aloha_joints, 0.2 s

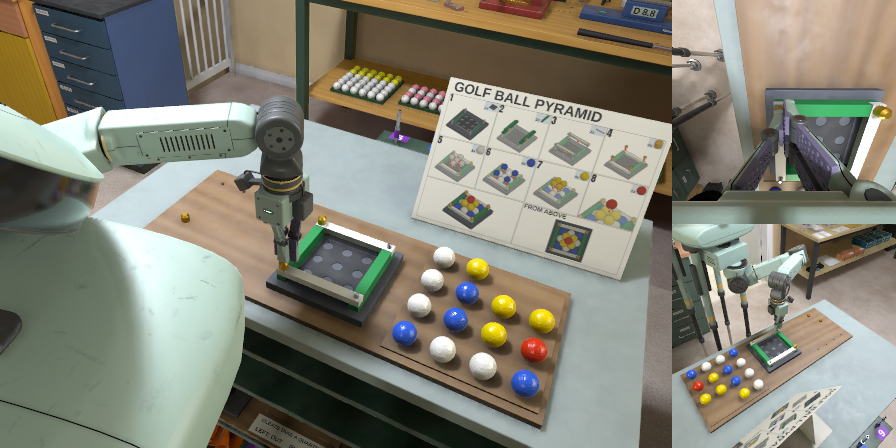R joints -53 109 70 123 64 95 -150, 581 -90 85, 1 0 -100, 97 -25 1, 0. Torso joints 594. Base. Camera -51 -296 703, 75 14 -64, 22 -98 4
[-0.918, 1.904, 1.229, 2.145, 1.112, 1.656, -2.623, 0.00, 0.594, 0.000, 0.000, 0.000]

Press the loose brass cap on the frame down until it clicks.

[-0.919, 1.901, 1.240, 2.154, 1.115, 1.650, -2.625, 0.00, 0.593, 0.000, 0.000, 0.000]
